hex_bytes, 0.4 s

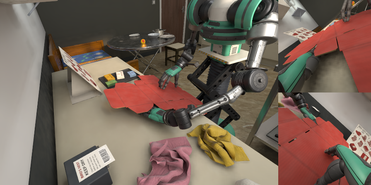R 158 483 800, -23 96 -14, -82 -26 -50, 96, tips 15 -13 123, 21 102 125, 4 107 126, -13 107 122, -28 104 102. L 41 537 539, -21 94 26, 60 34 -73, 30, tips 55 -104 74, 27 -143 97, 4 -153 102, -18 -145 98, -40 -122 85. Base. Camera 1298, -4 54 84, 100 8 0

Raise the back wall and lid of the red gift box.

80A8137FAA6B7FD802000800800800800800800800800800800800800800800800800800800800800800B1180080080080080080080C8017F5800800800800800800800800800
